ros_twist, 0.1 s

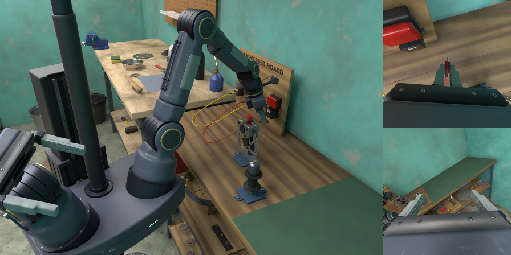R 285 -174 354, 66 69 -29, 64 -72 -26, 110. L 141 653 105, 25 28 -93, 75 -66 0, 11. Base. Camera 711 -287 664, -63 60 -49, 69 73 0

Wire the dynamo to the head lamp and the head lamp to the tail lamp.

right_twist: {linear: {x: -0.003, y: -0.003, z: 0.000}, angular: {x: 0.00, y: 0.00, z: 0.00}}
right_gripper: {position: 0.110}
left_twist: {linear: {x: -0.119, y: 0.083, z: -0.017}, angular: {x: 0.04, y: -0.07, z: 0.90}}
left_gripper: {position: 0.000}
cmd_vel: {linear: {x: 0.000, y: 0.000}, angular: {z: 0.00}}
